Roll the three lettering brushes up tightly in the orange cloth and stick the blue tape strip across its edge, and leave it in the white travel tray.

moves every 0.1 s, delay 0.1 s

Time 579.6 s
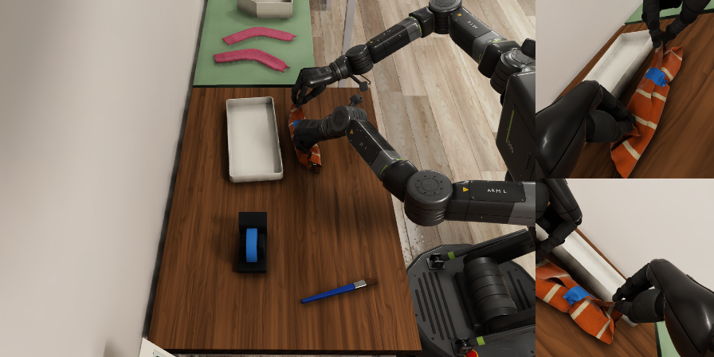C547 R522752562445583489423445469000t516542625i525549625m505548626r490543556l478542551e634706609 L527761524494599514586512451000t514455624i523450626m503454624r490457556l478458551e586715433

hold
hold
R501497499
R500495498
R499494497
R499493497
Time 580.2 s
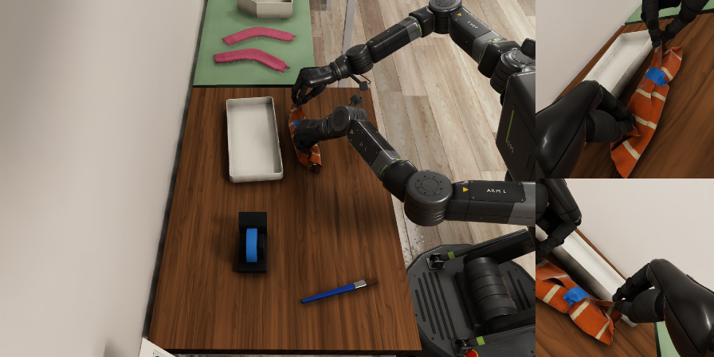C547 R522751561445583489423445469000t516542625i525549625m505548626r490543556l478542551e634705609 L527761524494599514586512451000t514455624i523450626m503454624r490457556l478458551e586715433

R500493497
R500494497
R500494497
R499494498
R499493497
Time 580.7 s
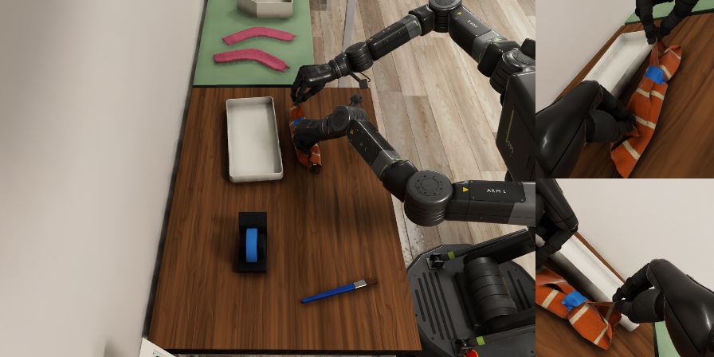C547 R521749560445583489423445469000t516542625i525549625m505548626r490543556l478542551e633704609 L527761524494599514586512451000t514455624i523450626m503454624r490457556l478458551e586715433

R499493497
R500494497
R500494498
R500494498
R500494497
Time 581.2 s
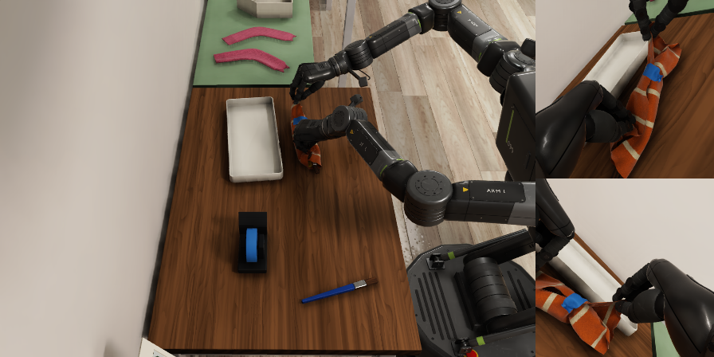C547 R520746559445583489423445469000t516542625i525549625m505548626r490543556l478542551e633702609 L527761524494599514586512451000t514455624i523450626m503454624r490457556l478458551e586715433

R500494497
R499494498
R499494498
R500493498
R500493497
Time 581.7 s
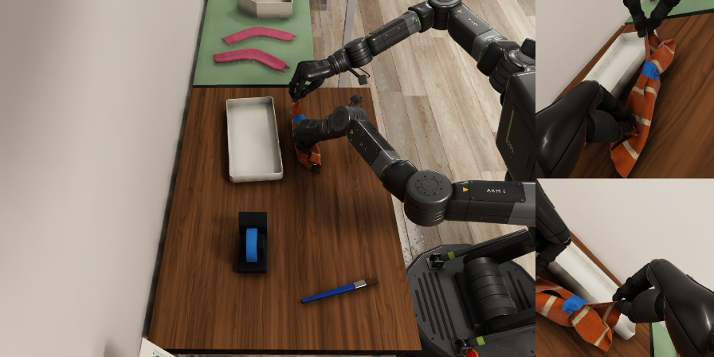C547 R520743559445583489423445469000t516542625i525549625m505548626r490543556l478542551e632701608 L527761524494599514586512451000t514455624i523450626m503454624r490457556l478458551e586715433

R500494497
R499494497
R499493498
R500493498
R500494497
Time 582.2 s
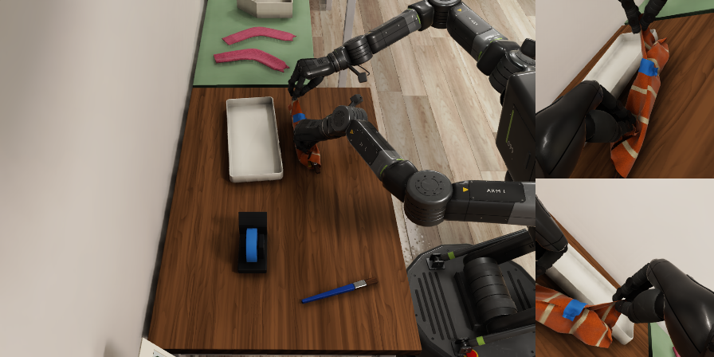C547 R519741558445583489423445469000t516542625i525549625m505548626r490543556l478542551e632700608 L527761524494599514586512451000t514455624i523450626m503454624r490457556l478458551e586715433

R500494497
R499494497
R500495498
hold
hold
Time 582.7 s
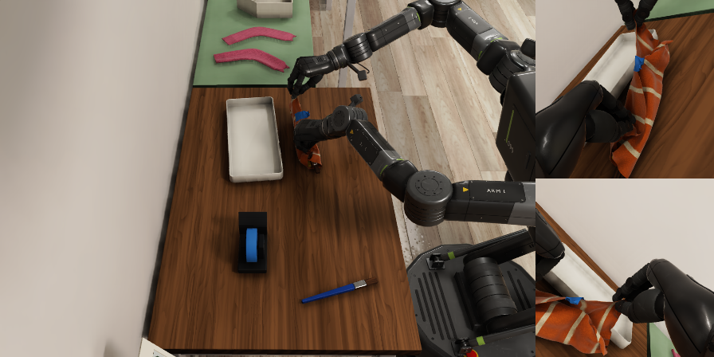C547 R518739557445583489423445469000t516542625i525549625m505548626r490543556l478542551e631699608 L527761524494599514586512451000t514455624i523450626m503454624r490457556l478458551e586715433

hold
hold
L499497496
L498490493
L498486491501499501500
L499483491501499503500
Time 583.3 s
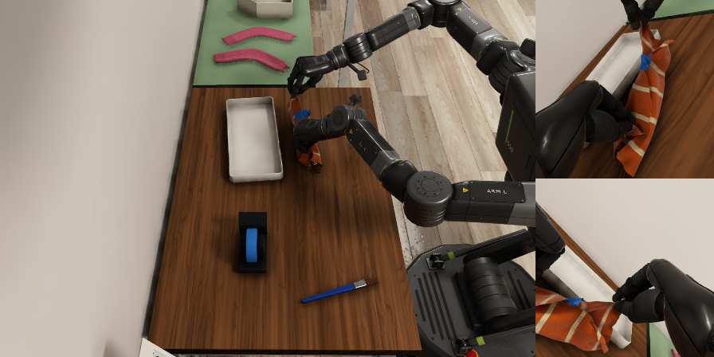C547 R518739557445583489423445469000t516542625i525549625m505548626r490543556l478542551e631699608 L526759522494599514587512452000t514455624i523450626m503454624r490457556l478458551e585713431

L499482489500496507500
R501498499 L500482488500493512500
L500483487500492514500
L500484487500492515500
L500484487500491515500e499494493
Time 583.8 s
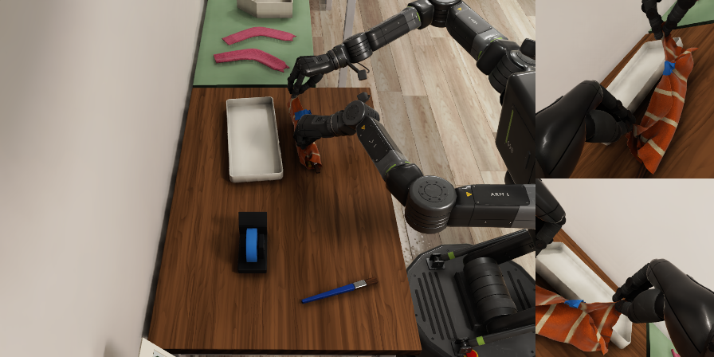C547 R518738557445583489423445469000t516542625i525549625m505548626r490543556l478542551e631699608 L524750516472595513587531462000t514455624i523449626m503454624r490457556l478458551e584710424

L500484487500491514500e500494493
L499483487500492514500e500496496
R501498499 L499484487500492514500e500498497
R502495499 L500485489500493511500e500498499
R503491499 L501485492501495508500m502507496e500497499
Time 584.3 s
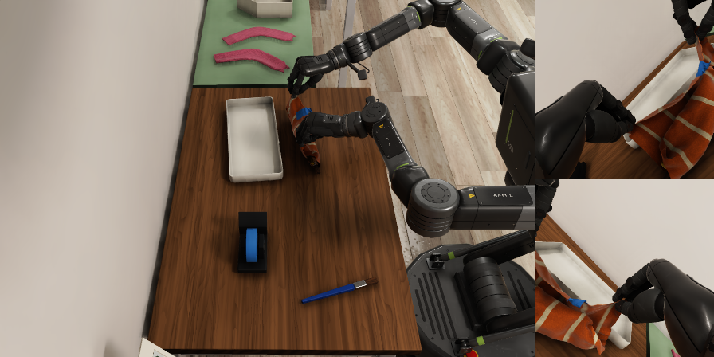C547 R518738557445583489423445468000t516542625i525549625m505548626r490543556l478542551e631699608 L523741509448585507582552475000t514455624i523449626m503454624r490457556l478458551e584708421

R503489500 L501486494
R503490500 L501488495
R503490499 L500487496499500501500
R503489499e501492500 L501487497e500497500
R503489500 L502488497500500500500e500493499
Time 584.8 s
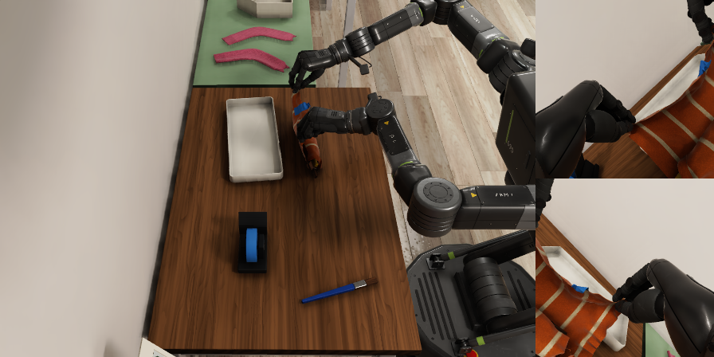C547 R520733557445583489423445469000t516542625i525549625m505548626r490543556l478542551e633696608 L523735507444583506580555476000t514455624i523449626m503454624r490457556l478458551e584706420

R503488499 L502488496
R503490499 L501487496
R503490499 L501488497
R502494499 L501492498
R501497499
